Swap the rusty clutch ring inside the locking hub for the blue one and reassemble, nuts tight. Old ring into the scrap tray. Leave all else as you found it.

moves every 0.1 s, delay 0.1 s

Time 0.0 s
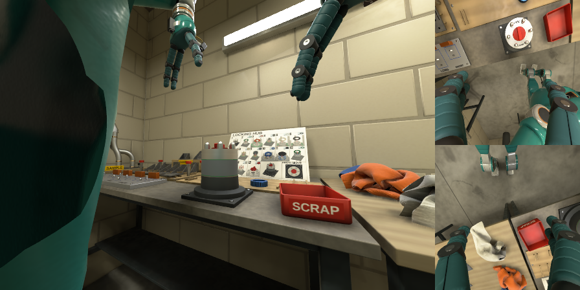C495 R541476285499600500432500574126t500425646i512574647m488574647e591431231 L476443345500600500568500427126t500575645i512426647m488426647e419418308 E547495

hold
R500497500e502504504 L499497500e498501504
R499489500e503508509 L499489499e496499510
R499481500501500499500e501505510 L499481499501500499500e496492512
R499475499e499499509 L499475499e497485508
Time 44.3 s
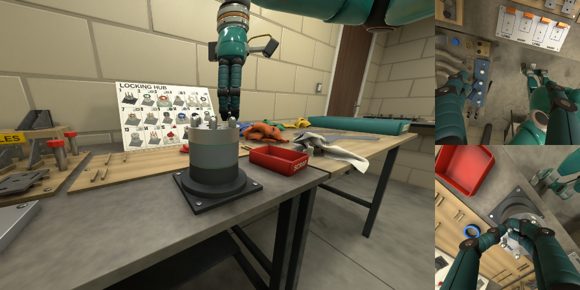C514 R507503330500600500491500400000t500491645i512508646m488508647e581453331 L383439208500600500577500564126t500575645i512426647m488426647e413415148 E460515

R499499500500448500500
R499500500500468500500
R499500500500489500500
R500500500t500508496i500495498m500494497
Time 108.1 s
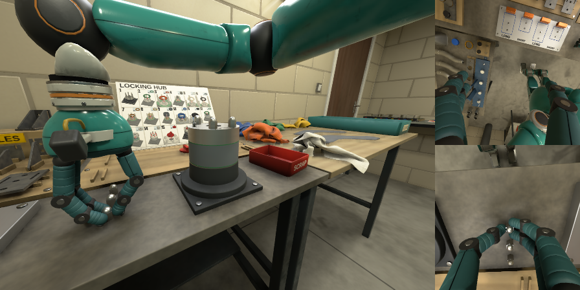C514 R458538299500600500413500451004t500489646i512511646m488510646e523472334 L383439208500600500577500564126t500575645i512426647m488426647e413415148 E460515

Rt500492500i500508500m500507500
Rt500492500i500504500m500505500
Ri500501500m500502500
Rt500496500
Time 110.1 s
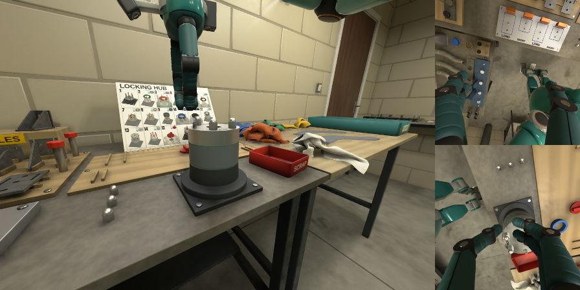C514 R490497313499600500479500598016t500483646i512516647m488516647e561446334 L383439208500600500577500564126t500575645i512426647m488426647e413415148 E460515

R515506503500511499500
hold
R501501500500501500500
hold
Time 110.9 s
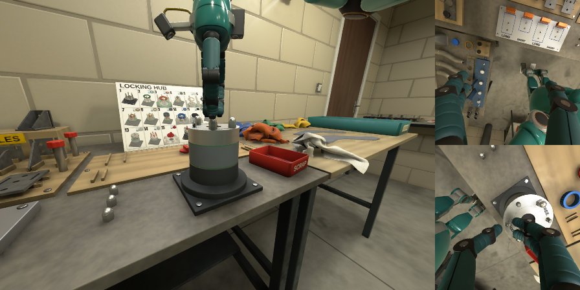C514 R497501313500600500501500600016t500483646i512516647m488516647e569446333 L383439208500600500577500564126t500575645i512426647m488426647e413415148 E460515

R500511500t500505500i500495500m500496500
R500506500t500506500m500495500
Ri500495500m500495500
Rt500506500i500494500m500495500
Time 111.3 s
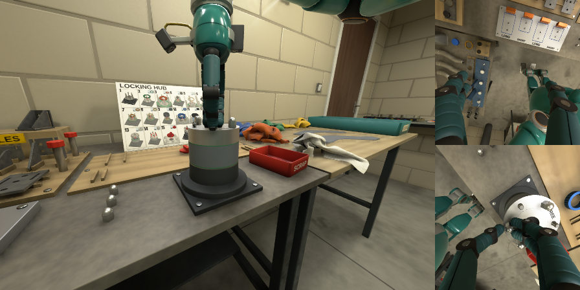C514 R497505313500600500501500600009t500487646i512513647m488513647e569448333 L383439208500600500577500564126t500575645i512426647m488426647e413415148 E460515

Rt500506500i500494500m500495500
Rt500501500i500494500m500495500
Rt500503499i500498499m500499499
Rt500506497i500496498m500496498
Rt500511495i500493496m500494497
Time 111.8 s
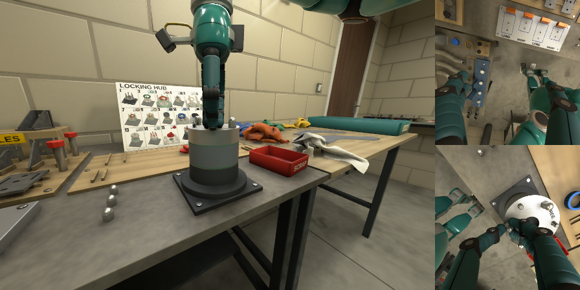C514 R497505313500600500501500600002t500490646i512509647m488510647e569448333 L383439208500600500577500564126t500575645i512426647m488426647e413415148 E460515

Rt500512494i500492496m500493497
R500500500500496500500m500493497
R501500500500477500500i500492497m500493497
R501499501500457500500
R501499501500448500500
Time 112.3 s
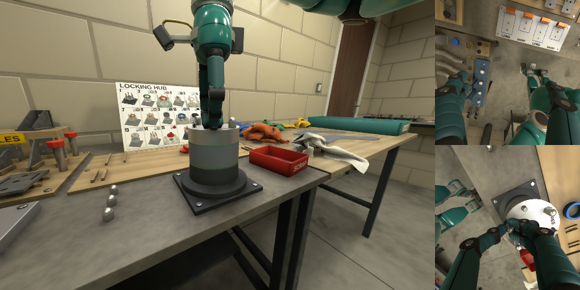C514 R498505313500600500477500597001t500491645i512508647m488509646e569449333 L383439208500600500577500564126t500575645i512426647m488426647e413415148 E460515

R501500501500445500500e501502500
R501500501500445500500
R501499502500445499500
R500499502500445499500
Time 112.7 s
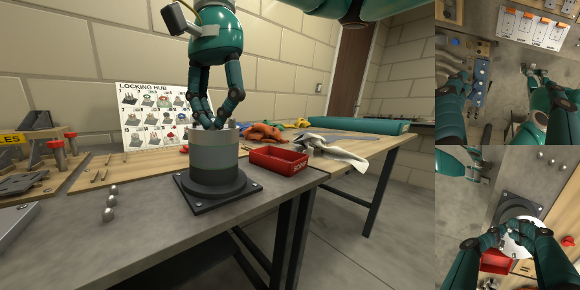C514 R498505313500600500413500550001t500491645i512508647m488509646e570450334 L383439208500600500577500564126t500575645i512426647m488426647e413415148 E460515

R500500501500446500500
R499500501500446500500e499500500
R499499501500445500500
R499499501500445500500
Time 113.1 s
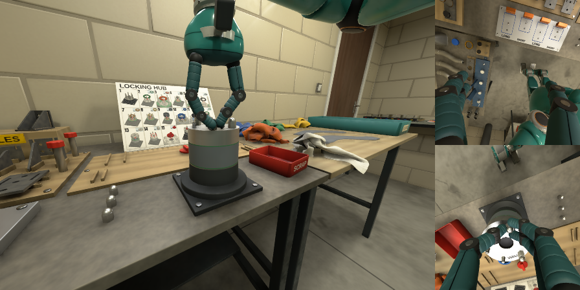C514 R498505314500600500405500470001t500491645i512508647m488509646e570452334 L383439208500600500577500564126t500575645i512426647m488426647e413415148 E460515

R499500501500445500500
R498500500500445500500
R498499500500445500500
R498499500500445500500e496503501
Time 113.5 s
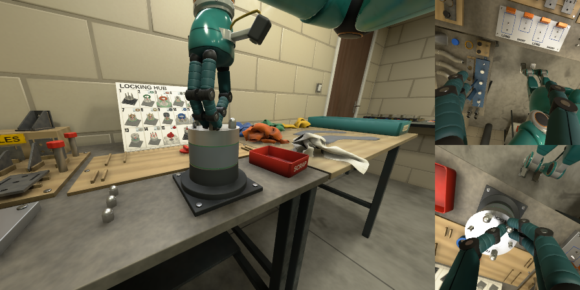C514 R498506315500600500458500409001t500491645i512508647m488509646e569454334 L383439208500600500577500564126t500575645i512426647m488426647e413415148 E460515

R498500499501445499500
R498499499501445500500
R499499499500446500500e499504501
R499500499500446500500
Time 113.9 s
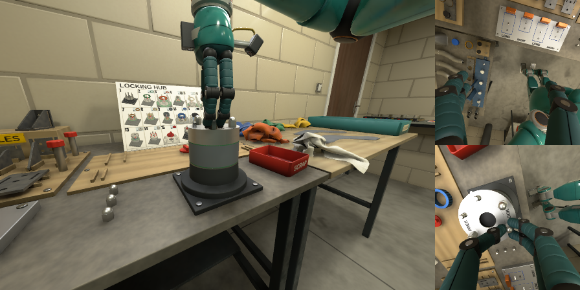C515 R497505315500600500539500408001t500491645i512508647m488508646e568456335 L383439208500600500577500564126t500575645i512426647m488426647e413415148 E460515

R499500498500445500500
R499499498500445500500e499503501
R500499498500449499500
R500500499500468500500
